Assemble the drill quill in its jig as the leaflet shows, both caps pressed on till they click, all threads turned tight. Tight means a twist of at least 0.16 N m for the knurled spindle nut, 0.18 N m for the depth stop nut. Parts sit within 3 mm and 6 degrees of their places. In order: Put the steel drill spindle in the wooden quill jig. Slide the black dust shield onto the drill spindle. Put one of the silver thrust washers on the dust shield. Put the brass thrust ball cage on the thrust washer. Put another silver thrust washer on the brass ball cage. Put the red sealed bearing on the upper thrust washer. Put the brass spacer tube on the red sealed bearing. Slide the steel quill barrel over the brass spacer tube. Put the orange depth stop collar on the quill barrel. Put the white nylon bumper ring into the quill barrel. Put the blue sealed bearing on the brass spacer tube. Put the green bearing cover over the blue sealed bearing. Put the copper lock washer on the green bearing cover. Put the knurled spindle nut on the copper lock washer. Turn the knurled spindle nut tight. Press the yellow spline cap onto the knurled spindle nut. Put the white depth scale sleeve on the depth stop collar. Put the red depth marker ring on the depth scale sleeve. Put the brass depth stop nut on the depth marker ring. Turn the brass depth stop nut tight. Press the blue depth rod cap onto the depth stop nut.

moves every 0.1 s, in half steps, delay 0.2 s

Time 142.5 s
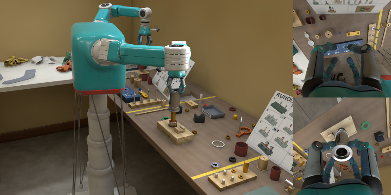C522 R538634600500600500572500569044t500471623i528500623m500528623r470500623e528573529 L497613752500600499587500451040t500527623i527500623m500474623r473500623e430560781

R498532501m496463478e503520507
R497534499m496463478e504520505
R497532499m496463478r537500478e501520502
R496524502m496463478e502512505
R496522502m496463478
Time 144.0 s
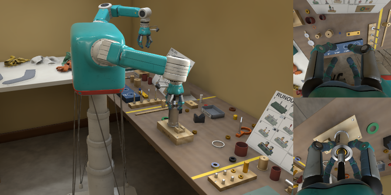C522 R538655600500600500572500569044t500471623i528500622m500528623r471500622e529584531 L497613752500600499587500451040t500527623i527500623m500474623r473500623e430560781

Rm496463478
R499510498t500514495i481500492m498479492r521500492
R499506498t500499500i499500500m500499500r501500500
R499502498t500499500i501500500m500501500r499500500
R499498498t500498500i502500500m500502500r498500500
R497486499t500497500i503500500m500503500r497500500
R497468499t500497500i503500500m500504500r497500500
R497444499r498500500
R497422499i503500500m500503500
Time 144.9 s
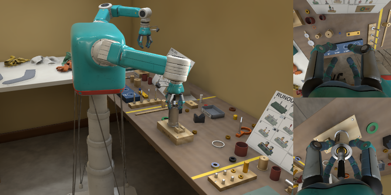C522 R538653600500600500572500569051t500467623i532500623m500531623r467500623e529584531 L497613752500600499587500451040t500527623i527500623m500474623r473500623e430561781

R501410493498506501500r499500500
R509412485498516501500t500499500i502500500m500502500
R518432477500532500500r499500500
R529464466500552500500
R534488459498566501500
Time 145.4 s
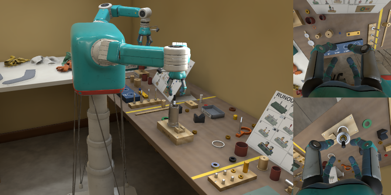C522 R539633598500600500578500563057t500465623i535500623m500535623r465500623e527573529 L497613752500600499587500451040t500527623i527500623m500474623r473500623e430561781

R535500456500572500500e480492474
R533508457500572500500e481494476
R533514457500572500500e482498479
R532518460500570500500
R531520462500570500500
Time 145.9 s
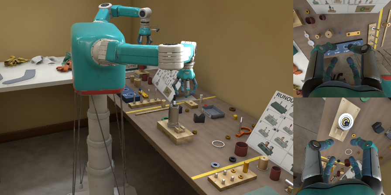C522 R548632587500600499600500506058t500464623i535500623m500536623r465500623e522570522 L497613752500600499587500451040t500527623i527500623m500474623r473500623e430560781

R531524462500570500500
R530528463500570500500
R528530464500570500500
R529530466500570500500
R529530466500570500500
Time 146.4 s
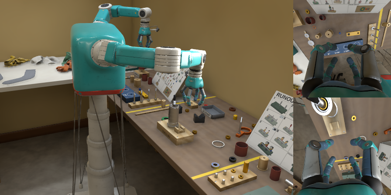C522 R557639577499600500582500443058t500464623i535500623m500536623r465500623e519572518 L497613752500600499587500451040t500527623i527500623m500474623r473500623e430561781

R529530466500568500500
R525528467500564500500
R522524471500556500500
R519518479500546500500e503502503
R512512484500534500500
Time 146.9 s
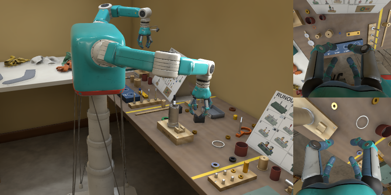C522 R564647568499600500534501406058t500464623i535500623m500536623r465500623e518576516 L497613752500600499587500451040t500527623i527500623m500474623r473500623e430561781

R507506490500520500500
R500504496
hold
hold
hold
